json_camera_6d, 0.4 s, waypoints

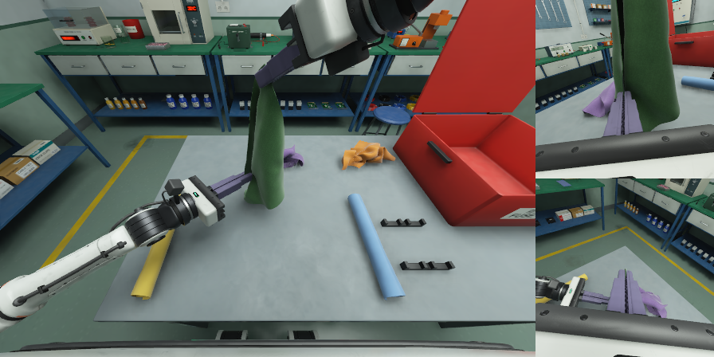R -4 -175 308, -58 -5 82, 71 -53 47, 2. L -61 -5 514, 70 -40 59, 70 52 -48, 2. Base. Head 0 48. Camera 1299, 0 -67 -74
{"right": {"position": [-0.004, -0.175, 0.308], "rotation": [-0.408, -0.847, -0.341, 0.708, -0.529, 0.468], "gripper": 0.002}, "left": {"position": [-0.061, -0.005, 0.514], "rotation": [0.120, -0.752, -0.648, 0.704, 0.525, -0.478], "gripper": 0.002}, "base": [0.000, 0.000, 0.000], "head": [-0.002, 0.839]}

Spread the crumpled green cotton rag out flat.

{"right": {"position": [-0.003, -0.176, 0.308], "rotation": [-0.407, -0.847, -0.341, 0.709, -0.528, 0.467], "gripper": 0.000}, "left": {"position": [-0.059, -0.004, 0.513], "rotation": [0.120, -0.752, -0.648, 0.704, 0.525, -0.478], "gripper": 0.000}, "base": [0.000, 0.000, 0.000], "head": [-0.003, 0.839]}
